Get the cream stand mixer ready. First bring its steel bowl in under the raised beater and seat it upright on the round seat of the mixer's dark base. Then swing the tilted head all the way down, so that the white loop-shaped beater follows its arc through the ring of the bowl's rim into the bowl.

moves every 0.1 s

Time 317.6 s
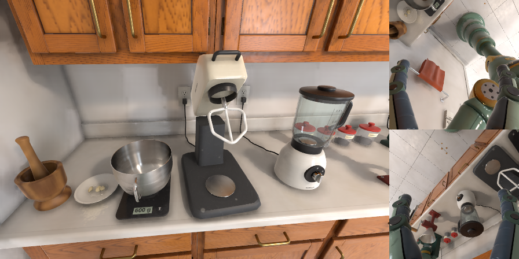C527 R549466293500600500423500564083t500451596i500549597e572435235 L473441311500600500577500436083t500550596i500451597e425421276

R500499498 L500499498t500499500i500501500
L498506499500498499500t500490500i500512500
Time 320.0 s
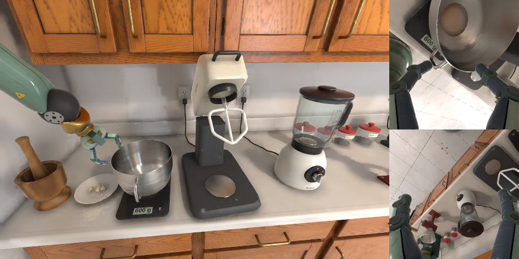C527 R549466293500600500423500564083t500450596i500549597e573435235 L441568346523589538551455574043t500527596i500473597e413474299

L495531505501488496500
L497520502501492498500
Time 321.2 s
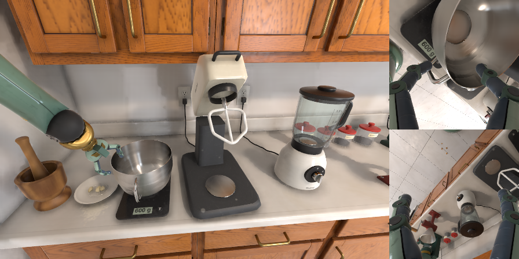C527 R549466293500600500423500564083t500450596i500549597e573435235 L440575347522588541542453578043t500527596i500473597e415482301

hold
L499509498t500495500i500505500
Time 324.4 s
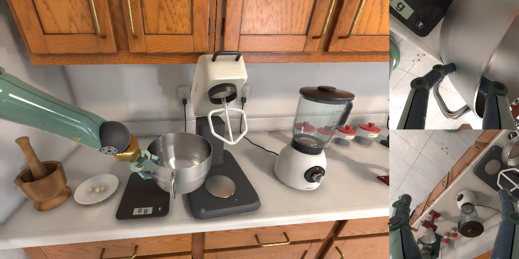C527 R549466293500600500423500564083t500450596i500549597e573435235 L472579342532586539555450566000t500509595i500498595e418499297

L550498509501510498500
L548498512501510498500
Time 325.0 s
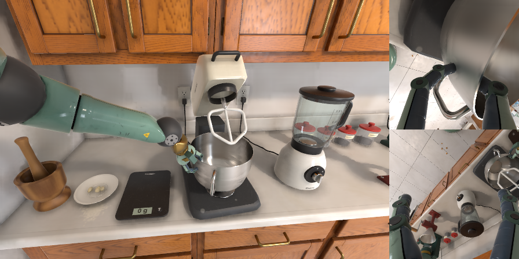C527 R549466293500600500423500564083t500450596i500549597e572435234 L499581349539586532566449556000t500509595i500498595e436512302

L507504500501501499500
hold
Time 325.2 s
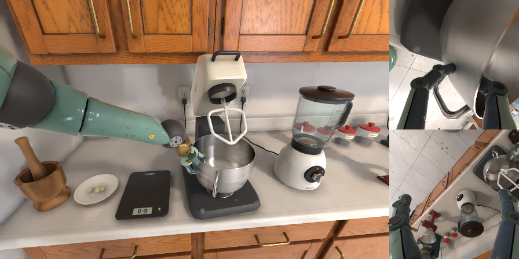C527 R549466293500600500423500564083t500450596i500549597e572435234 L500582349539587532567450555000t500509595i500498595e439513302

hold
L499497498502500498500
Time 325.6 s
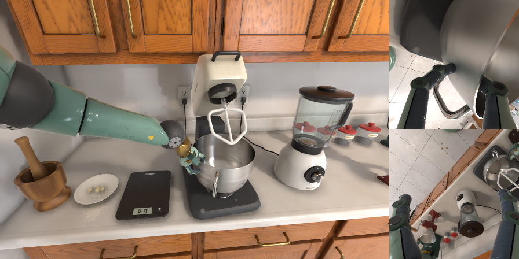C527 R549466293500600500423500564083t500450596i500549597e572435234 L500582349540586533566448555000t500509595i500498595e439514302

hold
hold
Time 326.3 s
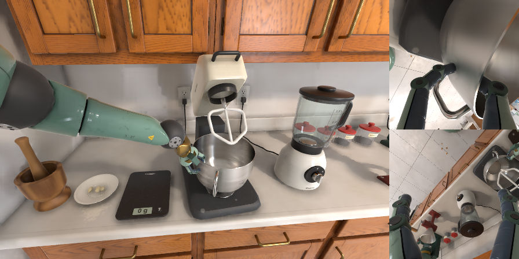C527 R549466293500600500423500564083t500450596i500549597e572435234 L500582350540586533566448555000t500509595i500498595e439514302

hold
L500502498501500498500
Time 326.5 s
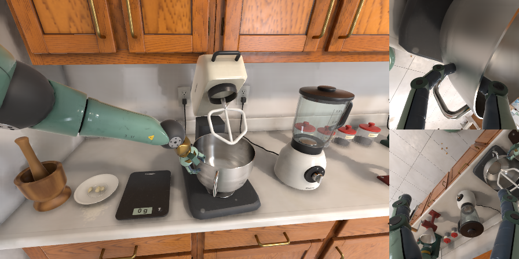C527 R549466293500600500423500564083t500450596i500549597e572435234 L500583350540586533566448555000t500509595i500498595e439514302

L500506497500500499500
L500505497499500501500
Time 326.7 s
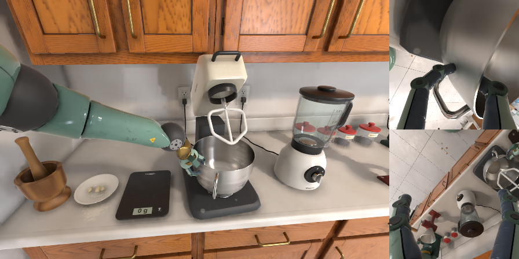C527 R549466293500600500423500564083t500450596i500549597e572435235 L500585350539586532566450555000t500509595i500498595e440514302

L501501498498500502500
hold
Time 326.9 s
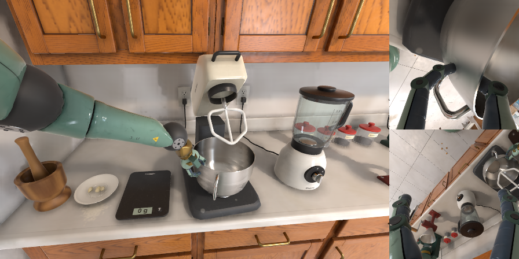C527 R549466293500600500423500564083t500450596i500549597e572435234 L501585350537588530567452556000t500509595i500498595e441515303

hold
hold
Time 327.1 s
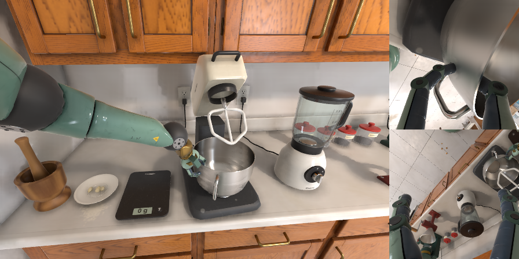C527 R549466293500600500423500564083t500450596i500549597e572435234 L500585350537588530567452556000t500509595i500498595e441515303

L500499498500500500500t500484492i500521485
Lt500500499i500501500
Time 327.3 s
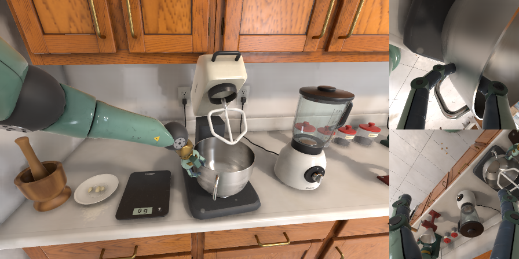C527 R549466293500600500423500564083t500450596i500549597e572435235 L501586350536589529568454557000t500509596i500498595e442515303

Lt500502500i500498500
Lt500504500i500496500
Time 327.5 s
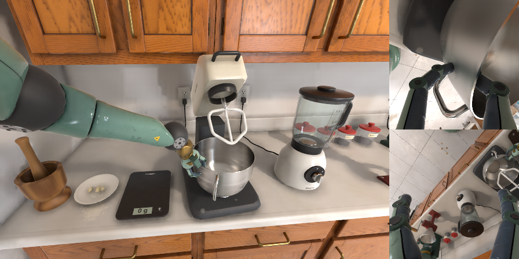C527 R549466293500600500423500564083t500450596i500549597e572435235 L501585350537588529568453557004t500510595i500495596e442515303

Lt500507500i500490500
Lt500505501i500488500
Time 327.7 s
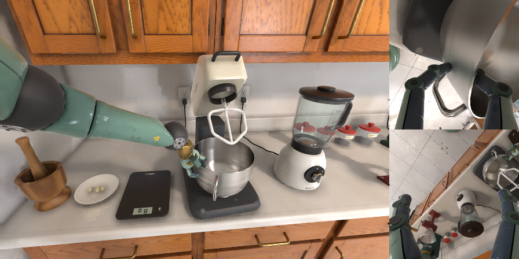C527 R549466293500600500423500564083t500450596i500549597e572435235 L501585350537588529567452557012t500515596i500491596e442515303

Lt500502501i500491501
hold
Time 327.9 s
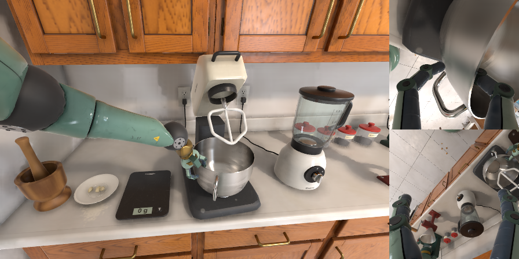C527 R549466293500600500423500564083t500450596i500549597e572435235 L501585350537588529567452557020t500515596i500485596e442515303

hold
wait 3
L500490499t500508500i500492500
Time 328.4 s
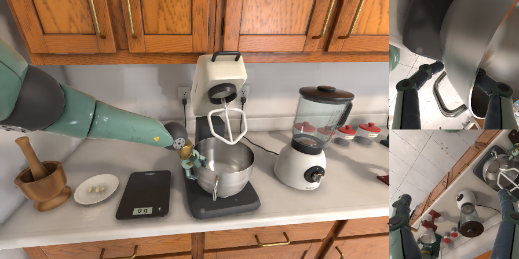C527 R549466293500600500423500564083t500450596i500549597e572435235 L501585350537588529567452557020t500515596i500485597e442515303

L500480498
L500472496501498500500t500507500
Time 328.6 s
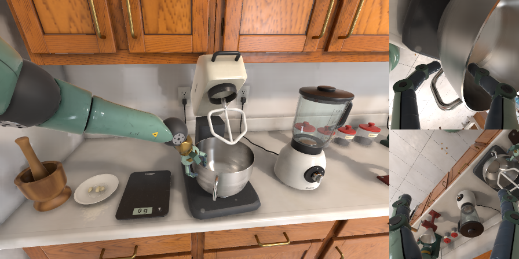C527 R549466293500600500423500564083t500450596i500549597e572435235 L501581350537588530567452557030t500521597i500480597e440513304

L501469493501495500500
L506467481502491500500
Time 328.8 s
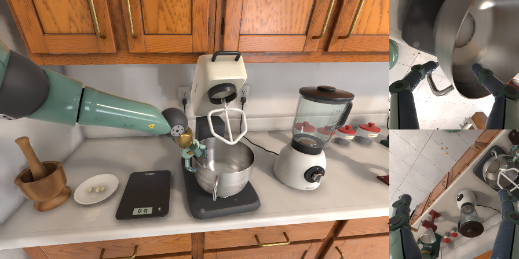C527 R549466293500600500423500564083t500450596i500549597e572435235 L501575349536588532565452559035t500523597i500477597e437510304

L511465471504486499500
L513461471505484498500
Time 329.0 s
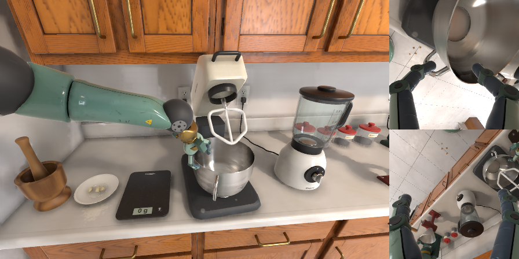C527 R549466293500600500423500564083t500450596i500549597e572435235 L503567343533587538559450563036t500524597i500477597e434509303

L514457476505483498500
L514454486505483499500e509501506
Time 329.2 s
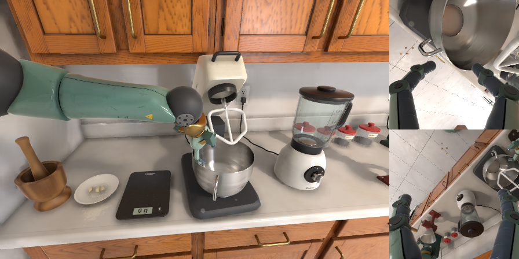C527 R549466293500600500423500564083t500450596i500549597e572435235 L506558338529584545550447568036t500524597i500477597e433510303

L513452496505483499500
L512452503504483498500
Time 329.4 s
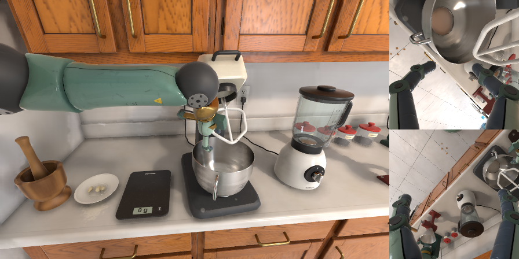C527 R549466293500600500423500564083t500450596i500549597e572435235 L508549337525583550542444571036t500524597i500477597e436509305

L512452508504483498500
L512452511505483499500
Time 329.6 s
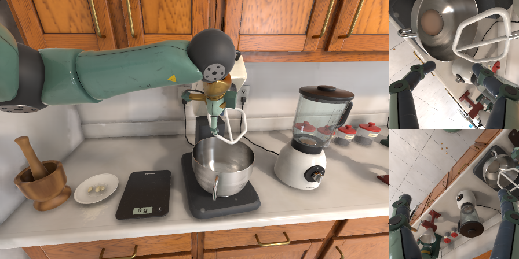C527 R549466293500600500423500564083t500450596i500549597e572435235 L511536340518580557529441575036t500524597i500477597e441509307

L512452512505483499500e531487518
L511453514505483499500e530475522
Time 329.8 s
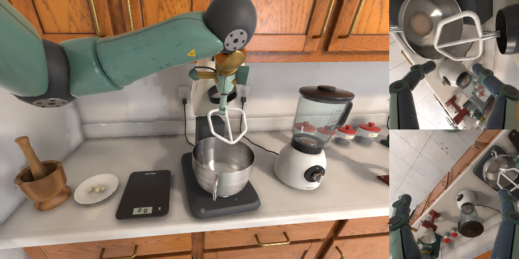C527 R549466293500600500423500564083t500450596i500549597e572435235 L514526343511578562518438576036t500524597i500477597e448507311

L511454517505483499500e529468522
L510456520504483499500e528467519
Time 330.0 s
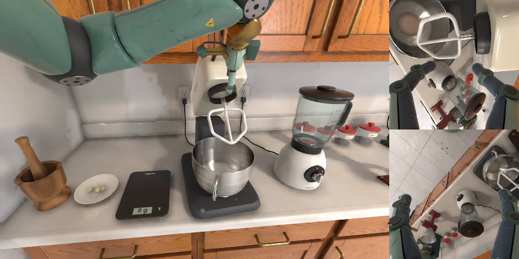C527 R549466293500600500423500564083t500450596i500549597e572435235 L516515347503576565508435575036t500524597i500477597e454500316

L509458523504483499500e527465515
L508463528505484499500e524466511
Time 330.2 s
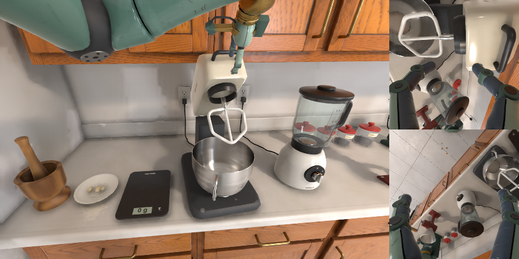C527 R549466293500600500423500564083t500450596i500549597e572434235 L518506352495574567497433574036t500524597i500477597e460493319

L506470531505486499500e521467508
L504481527503491499500e515474505
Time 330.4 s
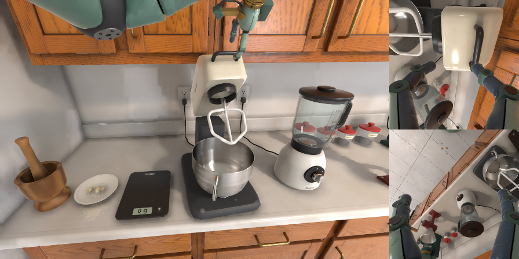C527 R549466293500600500423500564083t500450596i500549597e572435235 L519500360487571569489430570036t500524597i500477597e464485321

L501489520501496499500e509482503
L500495509
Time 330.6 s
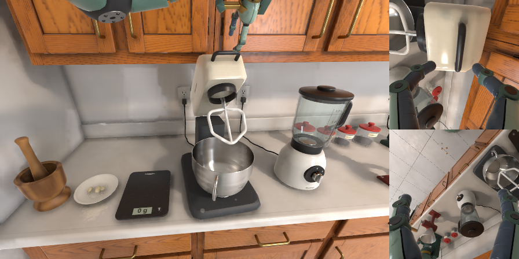C527 R549466293500600500423500564083t500450596i500549597e572435235 L519498364485571569486429570036t500524597i500477597e465481322

L499498501501500500500
hold
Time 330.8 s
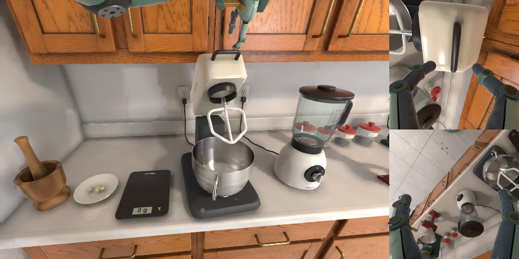C527 R549465293500600500423500564083t500450596i500549597e572434235 L519497366485571569486429569036t500524597i500477597e465480322

hold
hold
hold
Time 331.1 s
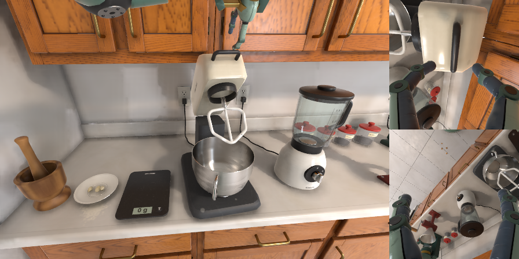C527 R549465293500600500423500564083t500450596i500549597e572434235 L519497366485570569486429569036t500524597i500477597e465480322

hold
L501500497
hold
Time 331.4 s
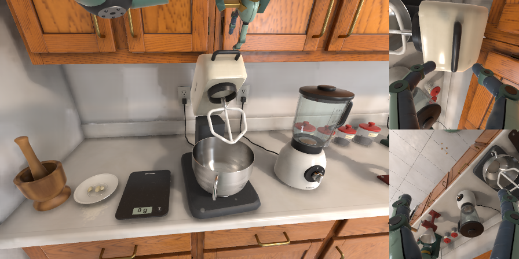C527 R549465293500600500423500564083t500450596i500549597e572434235 L520497366485570569486429569036t500524597i500477597e466480322

hold
hold
L498503503t500495500i500505500e500498500
